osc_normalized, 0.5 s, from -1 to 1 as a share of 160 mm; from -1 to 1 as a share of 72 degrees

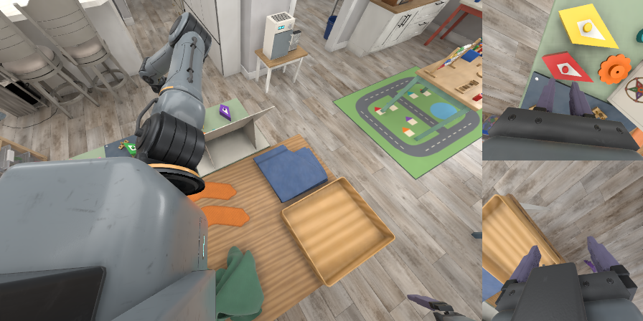R 629 -158 222, 14 2 -99, -2 -100 -2, 94. L -145 713 86, 0 0 -100, 62 -78 0, 30. Base. Head 86 63. Camera 165 63 781, 3 45 -89, 100 -7 0

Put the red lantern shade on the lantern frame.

[0.000, 0.000, 0.000, 0.000, 0.000, 0.000, -1.00, 0.095, 0.075, -0.009, 0.000, 0.000, -0.003, 0.36, 0.000, 0.000, 0.000, 0.000, 0.000]
